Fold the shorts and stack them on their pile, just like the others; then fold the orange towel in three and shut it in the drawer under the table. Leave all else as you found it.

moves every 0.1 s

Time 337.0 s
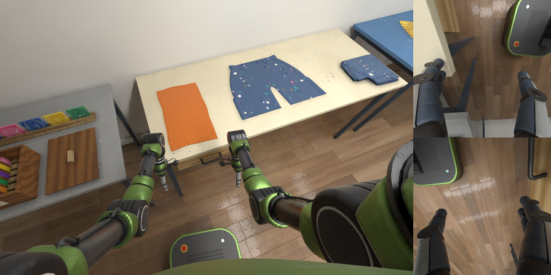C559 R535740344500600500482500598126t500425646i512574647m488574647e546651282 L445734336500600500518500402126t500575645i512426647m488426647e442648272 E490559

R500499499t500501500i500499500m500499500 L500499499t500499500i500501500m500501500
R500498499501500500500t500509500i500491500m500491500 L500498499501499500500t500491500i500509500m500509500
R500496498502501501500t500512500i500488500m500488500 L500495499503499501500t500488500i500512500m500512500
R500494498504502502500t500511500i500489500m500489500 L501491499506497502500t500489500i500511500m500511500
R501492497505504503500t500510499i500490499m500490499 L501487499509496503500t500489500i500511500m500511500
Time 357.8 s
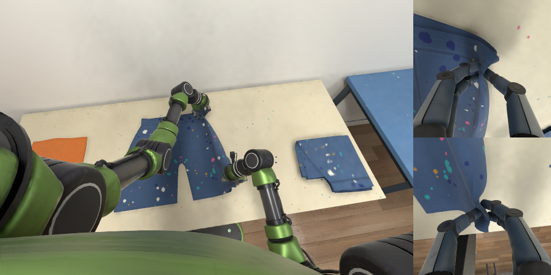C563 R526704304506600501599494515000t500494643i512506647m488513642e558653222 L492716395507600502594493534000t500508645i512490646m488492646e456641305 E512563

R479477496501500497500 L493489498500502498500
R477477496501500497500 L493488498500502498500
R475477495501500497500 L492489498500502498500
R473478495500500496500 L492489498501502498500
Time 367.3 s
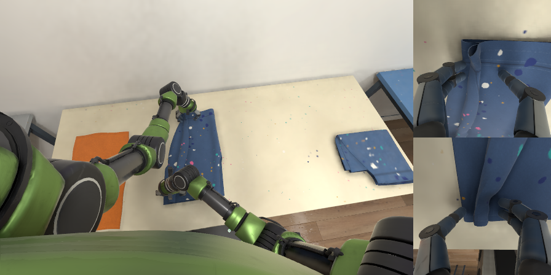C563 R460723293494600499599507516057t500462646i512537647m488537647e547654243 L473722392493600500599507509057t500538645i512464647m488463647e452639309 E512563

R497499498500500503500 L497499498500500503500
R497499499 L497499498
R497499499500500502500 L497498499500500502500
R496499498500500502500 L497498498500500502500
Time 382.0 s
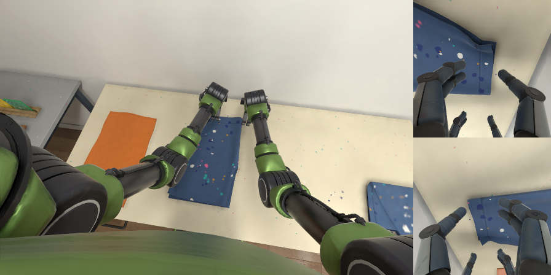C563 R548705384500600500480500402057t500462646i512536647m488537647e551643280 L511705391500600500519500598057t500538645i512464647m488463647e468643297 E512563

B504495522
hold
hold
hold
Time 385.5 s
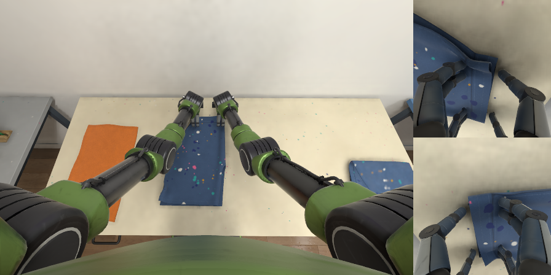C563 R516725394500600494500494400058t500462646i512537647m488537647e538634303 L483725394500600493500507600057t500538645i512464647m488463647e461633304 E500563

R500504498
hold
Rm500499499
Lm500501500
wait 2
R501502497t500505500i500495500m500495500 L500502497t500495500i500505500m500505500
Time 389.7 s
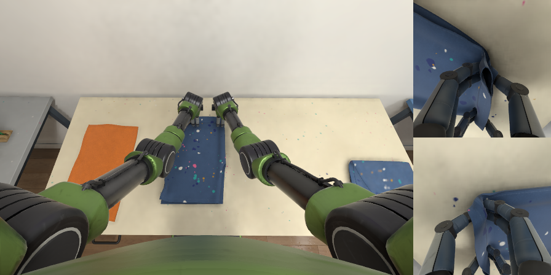C563 R516725389500599486500486401003t500490643i512510645m488509645e538636301 L483725389500599486500514599000t500511644i512494647m488493646e460635302 E500563

R501491497503500500500 L499490497503500500500
R501486495504500500500i500479490 L499485495504500501500
R501481494504500500500 L500481494504500501500
R501480492504500500500 L500480492504500500500
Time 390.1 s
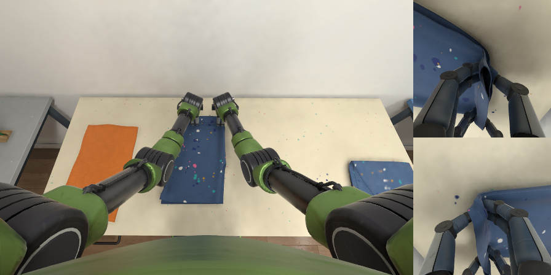C563 R516721387500600490500490400002t500490643i512509645m488509645e540640295 L483721387500600490500510600000t500511644i512494647m488493646e459639295 E500563

R501479492505500500500 L500479493504500500500
R501480492505500500500 L499480492505500500500
R501480492505500500500 L499480492505500500500
R501480491504500500500 L499480491505500500500
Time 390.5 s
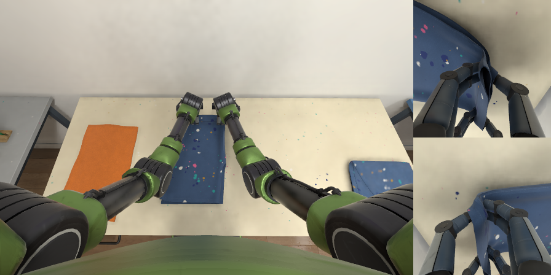C563 R516715385500600496500496400002t500490643i512509645m488509645e541644288 L483715385500600496500504600000t500511644i512494646m488493646e457643288 E500563

R501480489504500500500 L500480490505500500500
R501480488505500499500 L500480488505500500500
R501480486505500499500 L499480486504500500500
R500480485505500500500 L499479485504500500500
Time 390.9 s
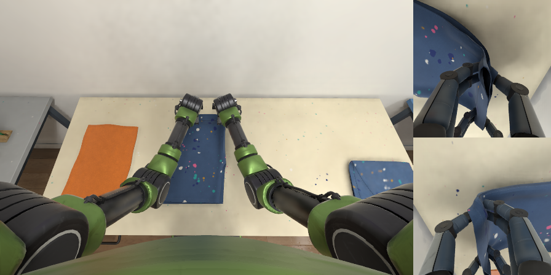C563 R516708382500600501500501400002t500490643i512509645m488509645e543647281 L483708382500600501500499600000t500511644i512494646m488493646e455647281 E500563

R500480484505500500500 L499480484505500500500
R501480482505500500500 L499480482505500500500
R501480480505500500500 L500480481505500500500i500524487
R501480479505500500500 L499480479505500500500
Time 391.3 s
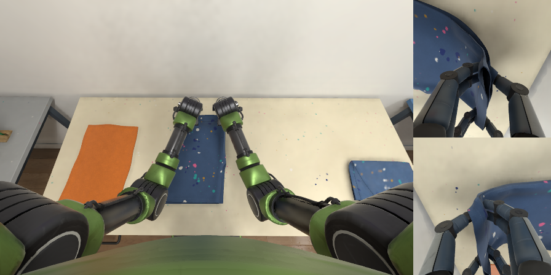C563 R516701377500600507500507400002t500490643i512509645m488508645e545650273 L483701376500600507500493600000t500511644i512494646m488493646e453650273 E500563

R500480477505500500500 L499480478505500500500
R500480476505500500500 L499480476505500500500
R500480476505500499500 L499480476505500500500
R501482477504501499500 L500482477504500500500
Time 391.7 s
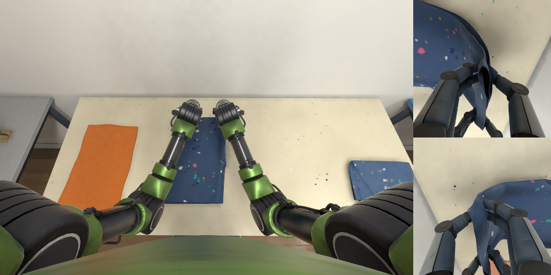C563 R516695369500599513500513401002t500490643i512509645m488508645e547653264 L483695369500599513500487599000t500511644i512494646m488493646e451652265 E500563

R500485480503501500500 L499485480504499500500
R501488484502500500500 L500488484
R501492488502500500500 L499491488502500500500
R501494492 L500494493
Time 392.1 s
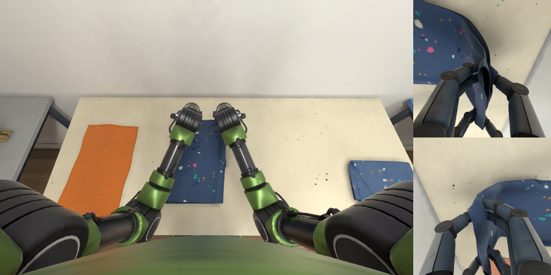C563 R516690364500599517500517401002t500490643i512509645m488508645e549653259 L483690364500599517500483599000t500511644i512494646m488493646e449653259 E500563

hold
R500499498 L499499498
hold
L499500499
hold
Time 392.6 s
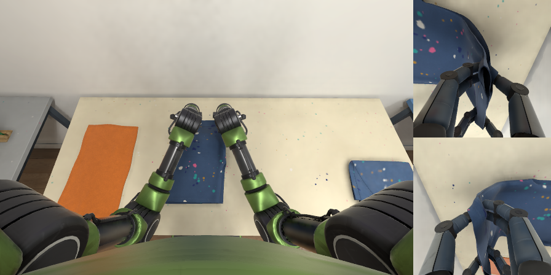C563 R516690363500598517500517402002t500490643i512509645m488508645e549654258 L483690363501598517500483598000t500511644i512494646m488493646e449654258 E500563

B497500500
B488500500
B475500500
B462500500
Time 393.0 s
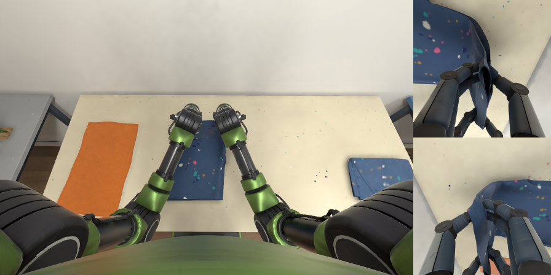C563 R516690361500599517500517401002t500490643i512509645m488508645e549653256 L483690361501599517500483599000t500511644i512494646m488493646e448653257 E500563

B451500500
B443500500
B438500500
B436500500
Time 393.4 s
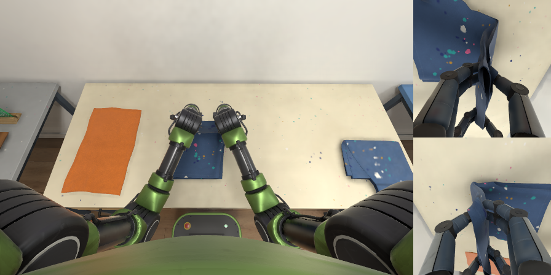C563 R516689363500598517500517402002t500490643i512509645m488508645e550654261 L483689363500598518500482598000t500511644i512494646m488493646e448654262 E500563

B437500500
B441500500
B448500500
B457500500
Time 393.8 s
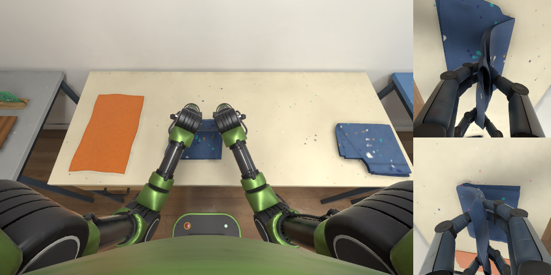C563 R516689364500598518500518402002t500490643i512509645m488508645e549654262 L483689364500598518500482598000t500511644i512494646m488493646e449654262 E500563

B468500500
B481500500
hold
hold
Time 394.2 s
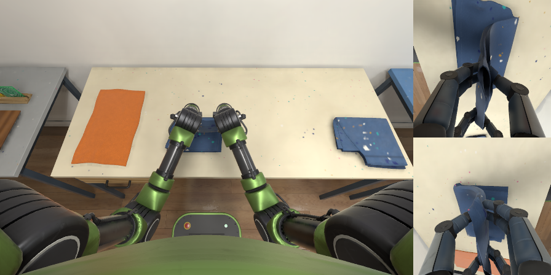C563 R516689364500598518500518402002t500490643i512509645m488508645e549654260 L483689364500598518500482598000t500511644i512494646m488493646e449654260 E500563

hold
hold
hold
hold
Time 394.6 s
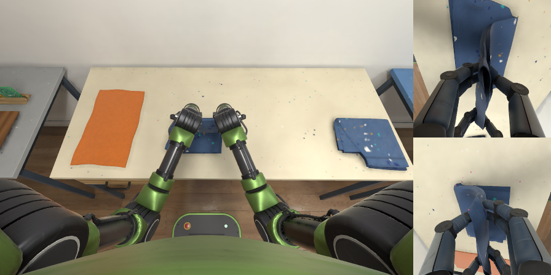C563 R516690363500598517500517402002t500490643i512509645m488508645e549654257 L483690363501598517500483598000t500511644i512494646m488493646e449654258 E500563

hold
hold
hold
hold
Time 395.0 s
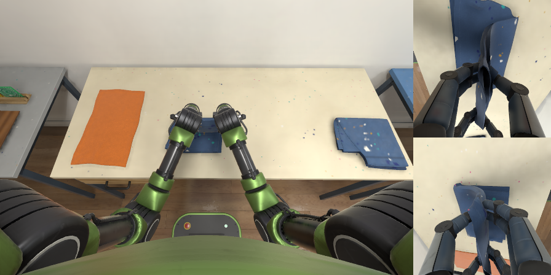C563 R516690363500598517500517402002t500490643i512509645m488508645e549654258 L483690363500598517500483598000t500511644i512494646m488493646e449654258 E500563

hold
hold
R500501496501500500500 L500501496501500500500
R500504493502500500500 L500504493502500500500
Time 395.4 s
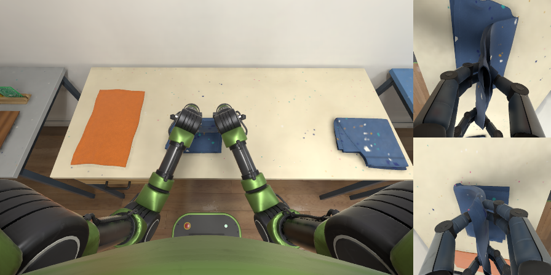C563 R516690363500598518500518402002t500490643i512509645m488508645e549654258 L483690363500598518500482598000t500511644i512494646m488493646e448654258 E500563

R500507490504500500500 L500508490504500500500
R500510486505500500500 L500510486505500500500
R500514482507500500500 L499514482506500500500
R500517479508500500500 L499516479507500500500
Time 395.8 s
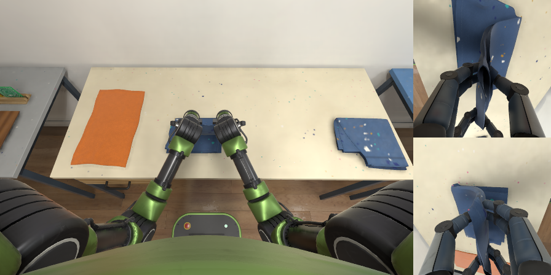C563 R516694358500597524500524403002t500490643i512509645m488508645e552654251 L483694358500597523500477597000t500511644i512494646m488494646e446654252 E500563

R500519478508500500500 L499518478508500500500
R500519478508500500500 L500519478509500500500
R500519479509500500500 L500520479509500500500
R500520479509500500500 L500520480509500500500
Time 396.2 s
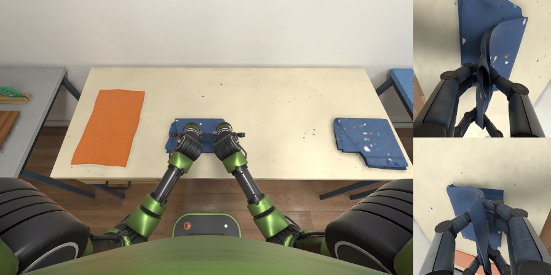C563 R516700352500594533500533406002t500490643i512508645m488508645e557654242 L483700352500594533500467594000t500511644i512494646m488494646e441654243 E500563

R500520480508500500500 L499520481508500500500
R500520481508500500500 L500520481508500500500
R500520482508500500500 L500520481508500500500
R501520482508500500500 L500520482507500500500
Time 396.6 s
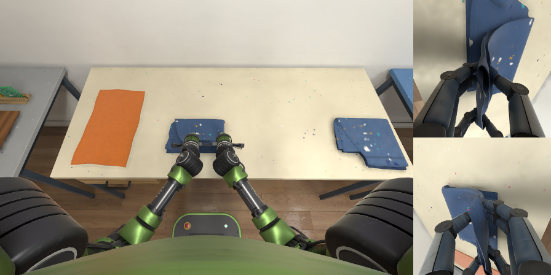C563 R516706346500591542500542409001t500490643i512508645m488508645e562653235 L483706346500591542500458591000t500511645i512495646m488494646e436653236 E500563

R501520483507500500500 L500520483507500500500
R500520484507500500500 L499520484507500500500
R500521484506500500500 L499520484507500500500
R500520485507500500500 L499520484507500500500
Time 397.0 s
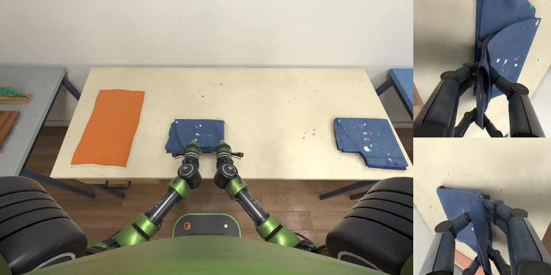C563 R516713341500587549500549413001t500490643i512508645m488508645e566652232 L483713341500587549500451587000t500511645i512495646m488494646e432653233 E500563

R501520485506500500500 L500520485506500500500
R501520486506500500500 L500520486506500500500
R501518488506500500500 L499518488505500500500
R500516490505500500500 L499516490505500500500
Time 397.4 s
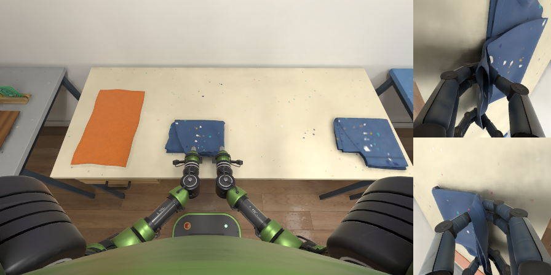C563 R516719337500584555500555416001t500490643i512508645m488508645e568652231 L483719337500584554500446584000t500511645i512495646m488494646e430652232 E500563

R501512492504500500500 L499512492504500500500
R500509494503500500500 L500509494503500500500
R501505496 L500505496
hold
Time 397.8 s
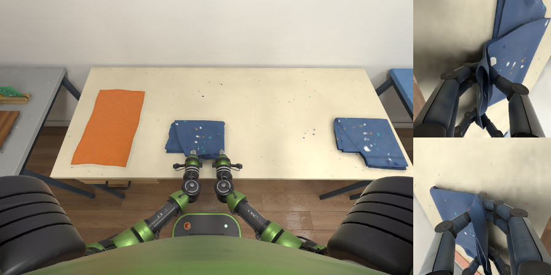C563 R516722336500582558500558418001t500490643i512508645m488508645e569652231 L483722335500582557501443582000t500511645i512495646m488494646e429652232 E500563

hold
hold
hold
hold
hold
hold
hold
hold
hold
hold
R500500499
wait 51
R501499500t500526485m500480490 L499499500t500472483i500522487m500522488
R501498502t500518490i500488494m500487493 L499498501t500480489i500514492m500514493
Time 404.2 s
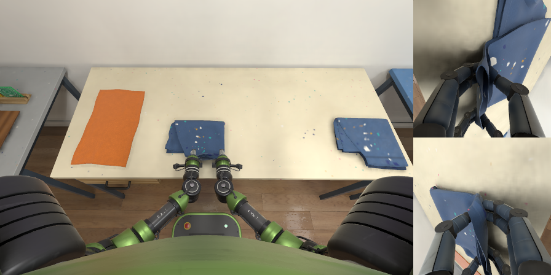C563 R516722336500582558500558418001t500490643i512508645m488508645e569652231 L483722335500582557500443582000t500511645i512495646m488494646e429652232 E500563

Rt500501498i500502499m500502499 L499498502t500497497i500497498m500498498
R500497503t500489502i500512502m500512502 L500497503t500510501i500486501m500486501
R500497503t500487503i500512502m500513502 L500497503t500512501i500484501m500485501
R500497504t500487503i500512502m500512502 L500497503t500513502i500485501m500485501
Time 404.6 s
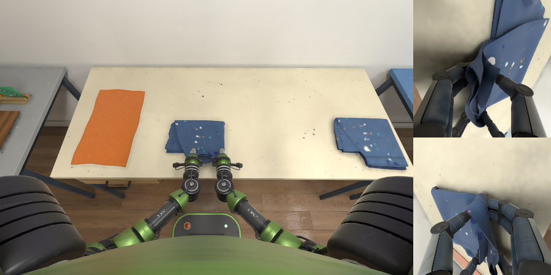C563 R516722337500582558500558418022t500480645i512519646m488519647e569652231 L483722337500582557500443582021t500520645i512482646m488482646e429652232 E500563

R500497503t500493501i500505500m500506500 L500497503t500507501i500493501m500493501
R500497502t500499500i500501500m500502500 L500497503t500501500i500498500m500499500
R500498499m500499500 L500498500m500501500
R500499496m500499500 L500499496t500495499i500504499m500504499
